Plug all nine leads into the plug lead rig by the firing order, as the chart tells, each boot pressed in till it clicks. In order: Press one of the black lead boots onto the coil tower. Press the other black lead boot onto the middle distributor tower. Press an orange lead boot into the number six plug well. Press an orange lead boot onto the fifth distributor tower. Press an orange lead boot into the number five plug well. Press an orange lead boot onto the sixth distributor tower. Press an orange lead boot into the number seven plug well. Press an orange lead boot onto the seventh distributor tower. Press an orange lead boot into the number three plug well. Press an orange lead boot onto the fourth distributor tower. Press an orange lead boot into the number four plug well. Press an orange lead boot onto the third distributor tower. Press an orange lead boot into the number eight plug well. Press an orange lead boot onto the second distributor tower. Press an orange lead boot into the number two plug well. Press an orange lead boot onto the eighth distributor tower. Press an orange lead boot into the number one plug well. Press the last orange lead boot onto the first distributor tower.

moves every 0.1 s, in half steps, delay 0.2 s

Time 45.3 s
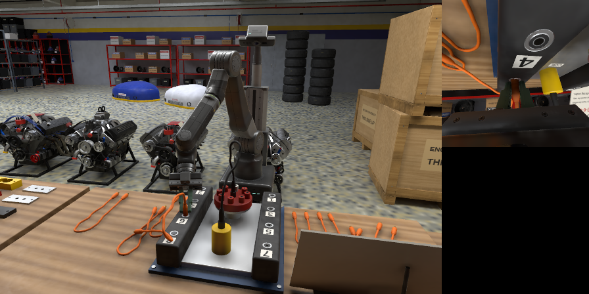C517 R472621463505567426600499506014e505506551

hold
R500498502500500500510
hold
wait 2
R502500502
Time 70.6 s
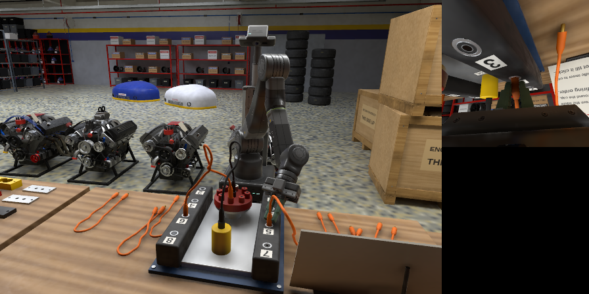C517 R538620449458568440582501443014e550509539

hold
hold
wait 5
R505494511502500498500
R511486522503500497500
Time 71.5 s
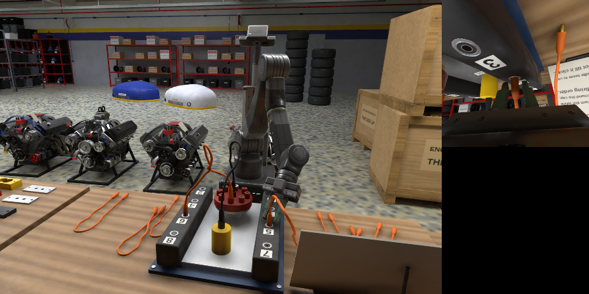C517 R539620449458568440582501443025e550509539

R523470540
R532454554502500500500
R535436566508500498500
R530424571515498495504
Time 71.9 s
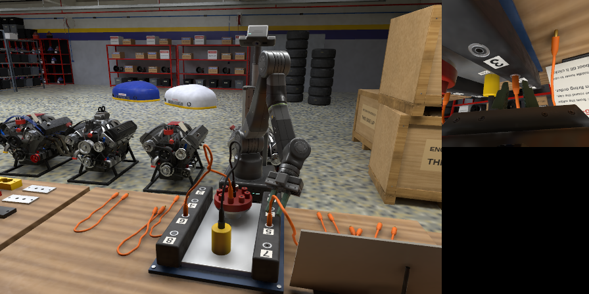C517 R543614457459569441582500443025e552504548

R522416575523498491500
R516416572528498490507
R511434551534498488500
R507462521538498488500
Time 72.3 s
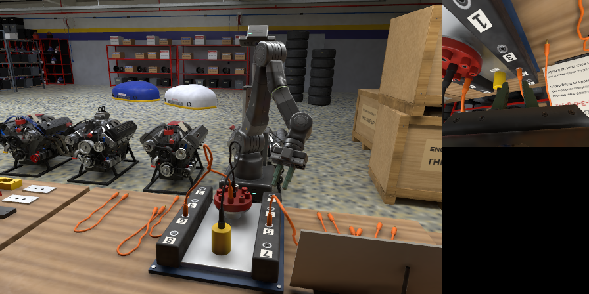C517 R549597472464580451583504445025e549495570

R497500478544496486500
R489530441548496485500
R484548418548496483500
R483554412548496483500
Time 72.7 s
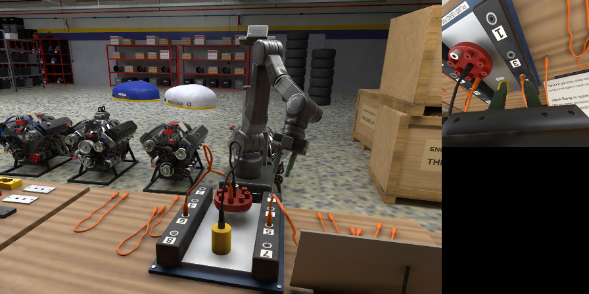C517 R549595469474594478586512450032e550497562

R481556412548496483500
R481554412546496484500
R480548416544496484500
R481542424540496487500
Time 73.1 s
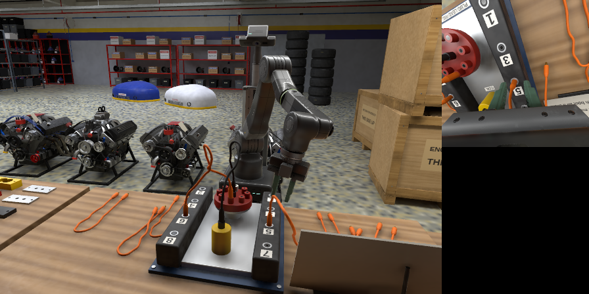C517 R545607449486598513589518459032e551517529

R488536443528498490500
R491526459517498492500
R493514477
R496508493500498498500
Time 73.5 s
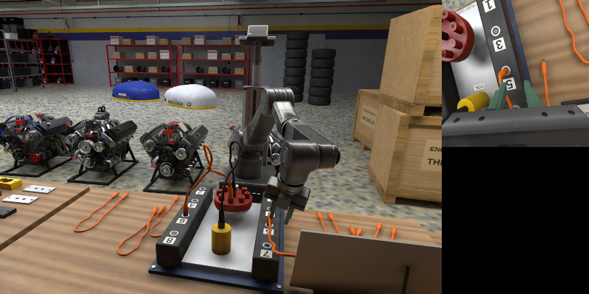C517 R543614437494593536591520465033e549542507

hold
hold
R500496502
hold
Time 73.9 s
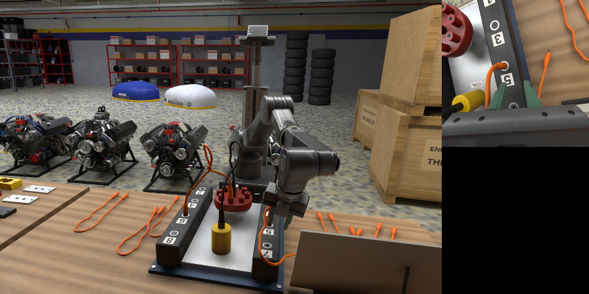C517 R542615436494593536592519465032e549543506

hold
R500498502
hold
hold
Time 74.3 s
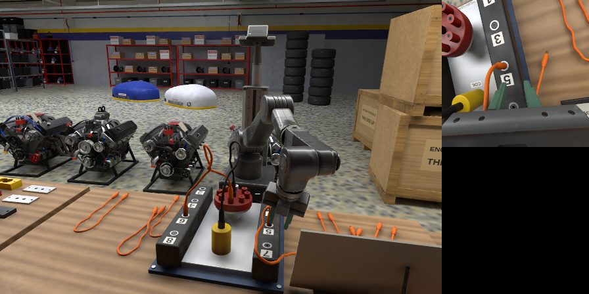C517 R542615436494593536592519465032e549543506

hold
hold
hold
R521508510500512500500
R545518517500524500500
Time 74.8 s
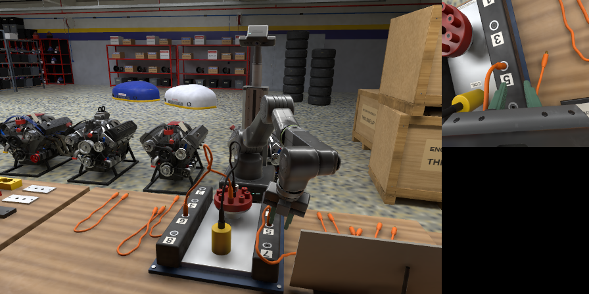C517 R543615436494593536592519465032e549543506

R566534522502532500500
R577550524502538498500
R575568525502538498500
R564574523502534498500
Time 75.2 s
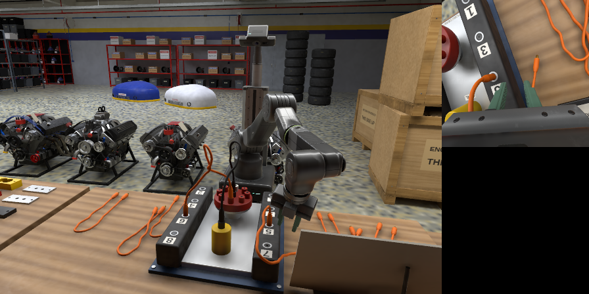C517 R554621439501593537584520449032e553542507

R540570516500524498500
R519560510500514498500
R501546506
R493532504
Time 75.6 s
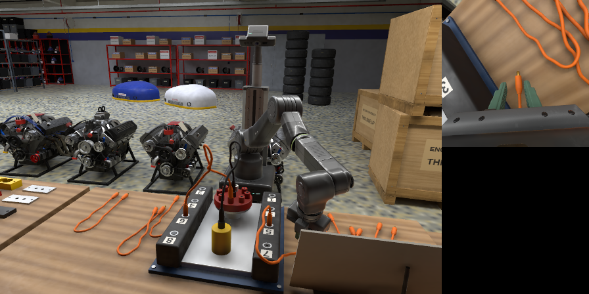C517 R566637443510592537571520432032e557545506

R495514503
R497502503
hold
hold
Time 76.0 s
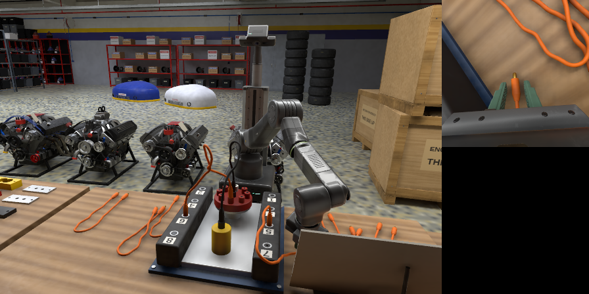C517 R565643443511592537570519431032e556547505

hold
hold
hold
R498496502
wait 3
R498498502500502500468
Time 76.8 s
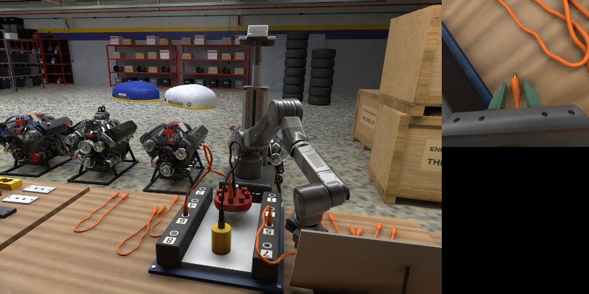C517 R565643443511592537570519431032e556547505

hold
hold
hold
hold
hold
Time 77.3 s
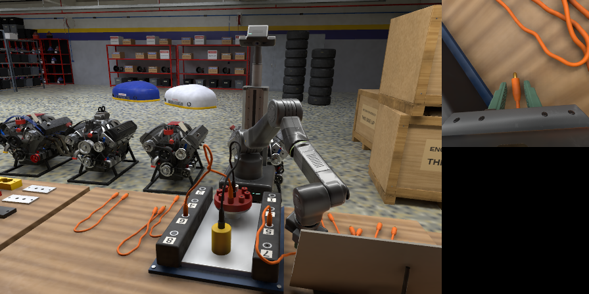C517 R565643443511592537569519431029e556547505

hold
hold
R500490502498498500500
R503476503494496501500
R505454511490494500500
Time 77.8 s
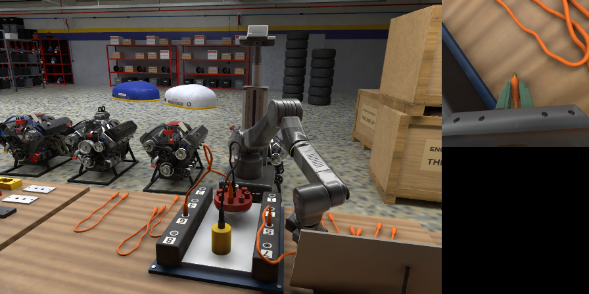C517 R565643443511592537569519431014e556546506

R505432523487490497500
R499420541484486491500
R488422560482482483500
R481424574483482479500
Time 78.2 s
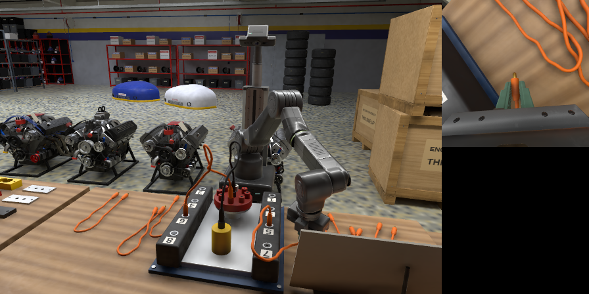C517 R566631447510595530574512434014e556532515

R479426582483482477500
R478428585482480475500
R476428585482480475500
R473432582481482478500
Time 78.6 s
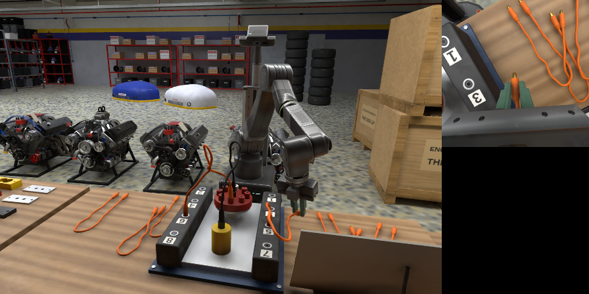C517 R562615463522596518583491445014e548511536

R470438578477482478500
R462450570471482482500
R455460557466482485500
R449468550462482486500
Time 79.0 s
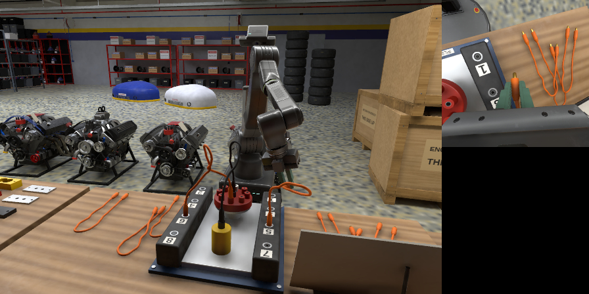C517 R556602480537593506586468460014e540498559

R447470546461482488500
R444472545459484492500
R444474545458486497500
R442476543458490503500
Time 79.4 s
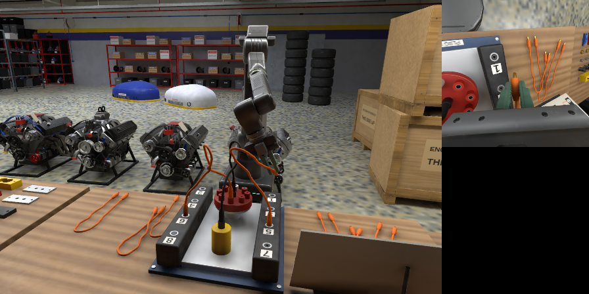C517 R545595490547587485586451484014e534492578

R439478540457492509500
R436484534456494516500
R433492529457496520500
R427508514462498523500
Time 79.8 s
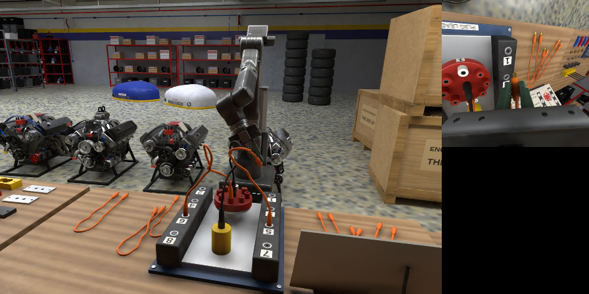C517 R532590499546580461588453507014e535490596

R423528492465500528500
R419544475468502533500
R417554467471504535500
R426554461476506532500
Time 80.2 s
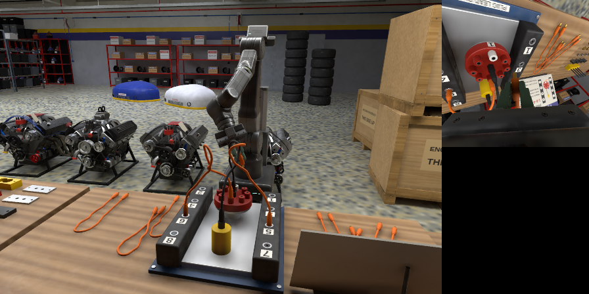C517 R516593500532573440595474519014e535490595

R443546453483506526500
R468532448488504519500
R492518446
R506510452
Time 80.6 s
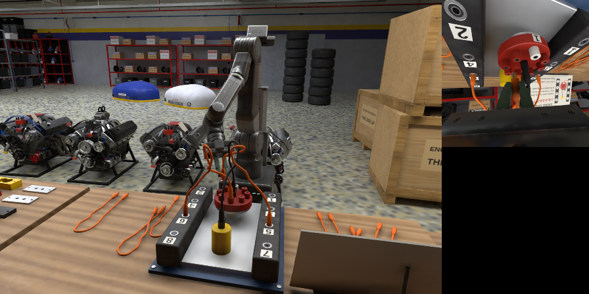C517 R501604491515567428598498518014e527492581

R508504463
R506502480
R503500493
hold
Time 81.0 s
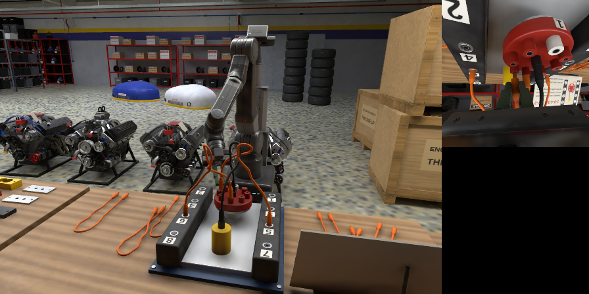C517 R502606482513567427598500517014e525493575

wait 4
R502500502
hold
hold
hold
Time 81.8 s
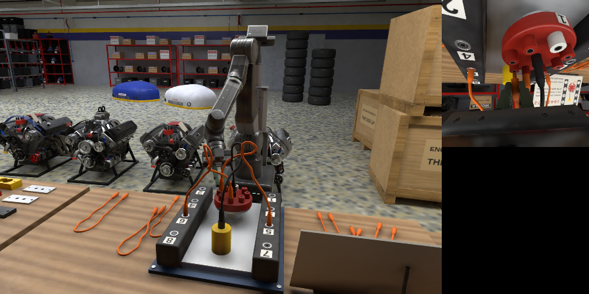C517 R502606481513567426598500517014e525493575

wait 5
R500500500498500500500
R500502498498498500500
R501504496498498498500
R502506498
R500508500
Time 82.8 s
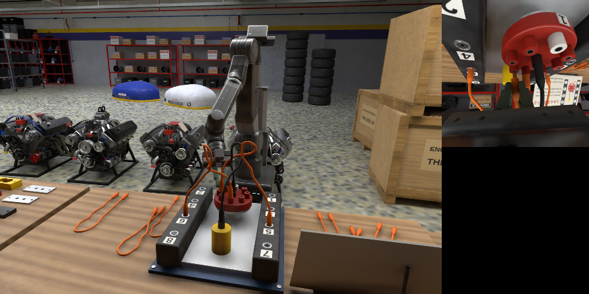C517 R502607481513566426598500518014e524494574

R500510502
R500510502
R500512500
R500514500
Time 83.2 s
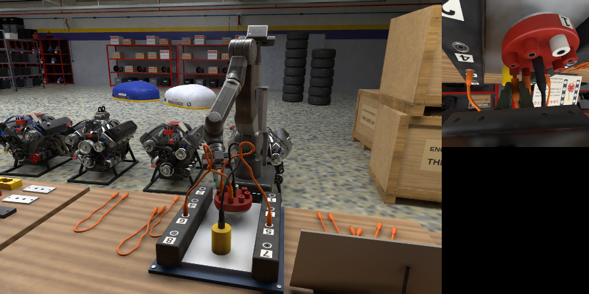C517 R502609481514565425598500518014e523494572

R500516500
R502518500
R502520500502500502500
R502522500
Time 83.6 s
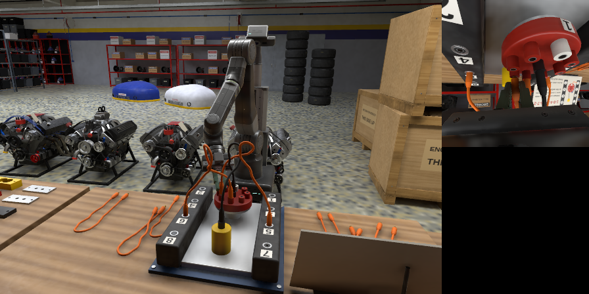C517 R502610481514564425598500518014e522495570

R500522500
R500526500
R500502498500500500500
R500502498504500499500
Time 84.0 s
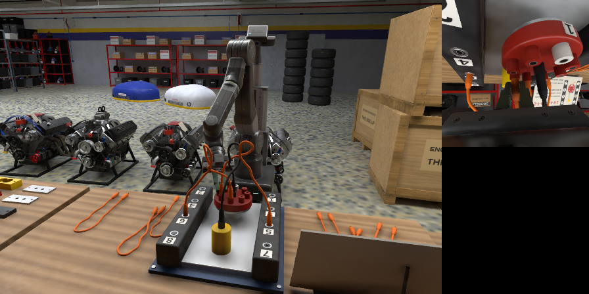C517 R502611481514564424598501519014e521495570

hold
hold
hold
hold
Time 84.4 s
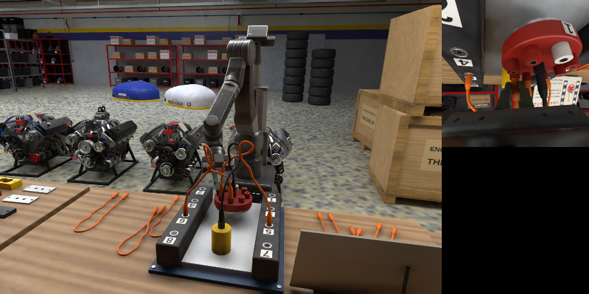C517 R502611481514565425598500519014e522495570

R500500500500500500500
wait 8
R500500500500500500510
hold
hold
hold
hold
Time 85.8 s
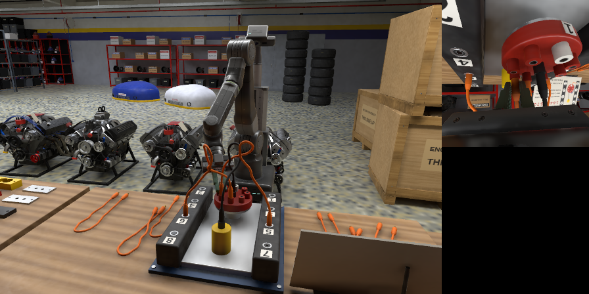C517 R502611481515565425598500519024e521495570

hold
R498490519500500502500
R496478538502500502500
R499460560504500499500
R508448574505496495503
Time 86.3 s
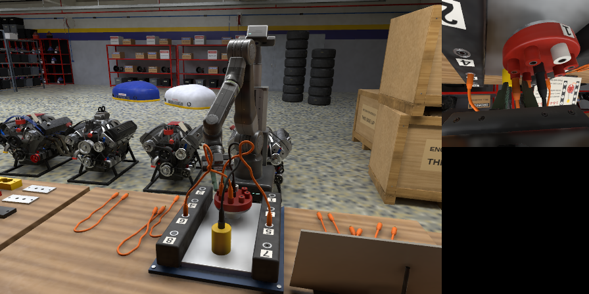C517 R501609485514566426598500519024e523494574

R530440581512490487500
R554438580520486477506
R576436578529482471500
R590440575532480468500
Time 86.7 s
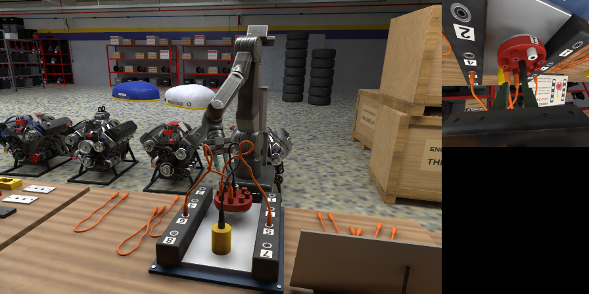C517 R507596501525569433596489524031e534490595

R594452564536480470500
R591466550543480472500
R584488531549480479500
R581506515552482485500
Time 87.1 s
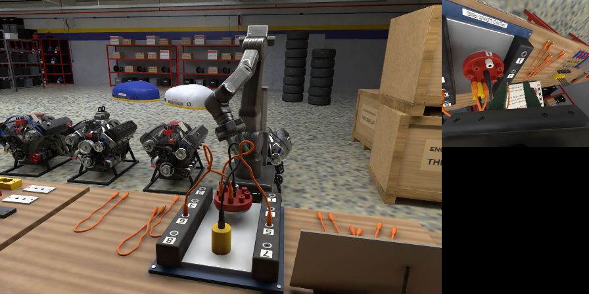C517 R526586515549576458587461530030e540491607

R579516503555484488500
R576520500556486494500
R571522497554488503500
R567524498554490511500
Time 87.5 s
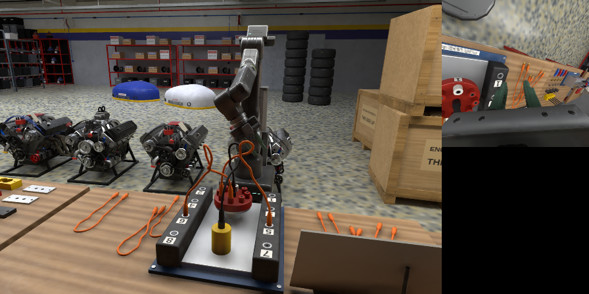C517 R543589517558582496581444520030e535490594

R564526494553492517500
R561528489550492522500
R554540476547494527500
R547554463541496530500
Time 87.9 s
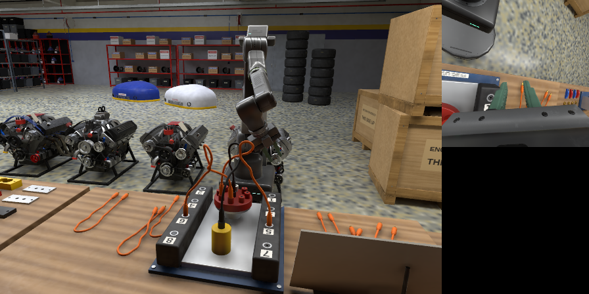C517 R557594516546583533587450504030e538493574

R539570446536496533500
R535580435531496538500
R532584430529496539500
R530580432527496537500
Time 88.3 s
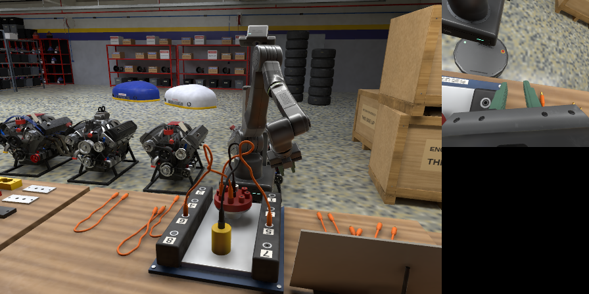C517 R566609504523579557597475496030e549505545

R523566444521498530500
R516546460515498523500
R506522482
R502506498501500504500
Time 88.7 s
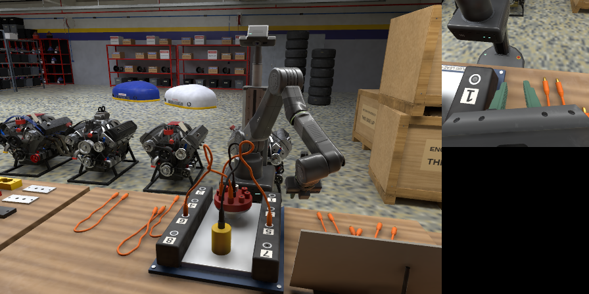C517 R572623492503571571600499496030e561524523

R498498502
hold
hold
hold
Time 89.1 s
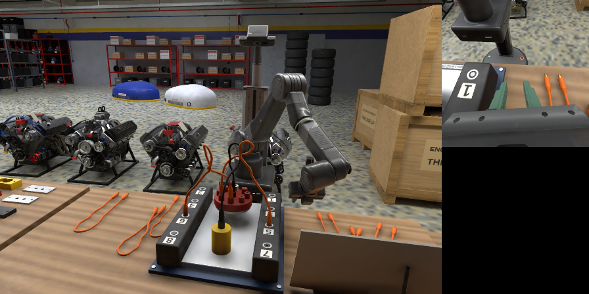C517 R572624491502570571600501496030e562526522

R497498503
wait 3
R513504503500502498500
R530512508498504498500
R556526514496504499500
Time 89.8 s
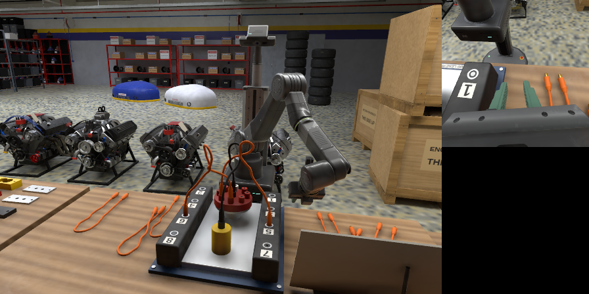C517 R572624491502570571600501496030e562526522

R578536518494506499500
R580544519494508499500
R568548520494508499500
R545548517496506499500
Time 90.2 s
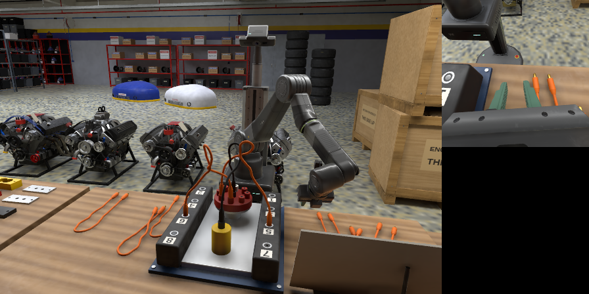C517 R586631494505573569600500492030e570528523

R524544515
R508532510
R502520508
R499510504
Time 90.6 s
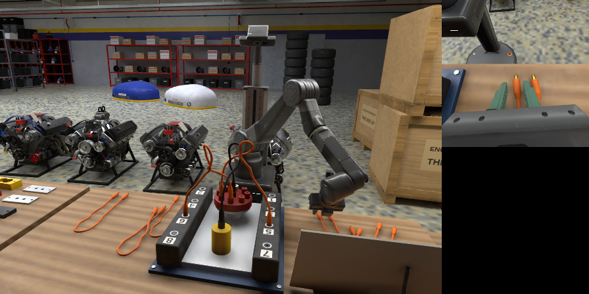C517 R595641497508574567599500489030e575532522

hold
hold
R498498502498500500469
hold
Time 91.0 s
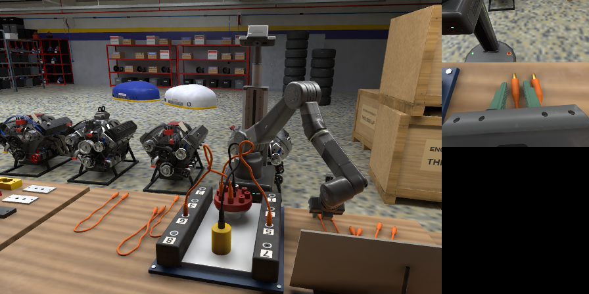C517 R595644497508574567599500489030e575533522

hold
R498498500
hold
hold
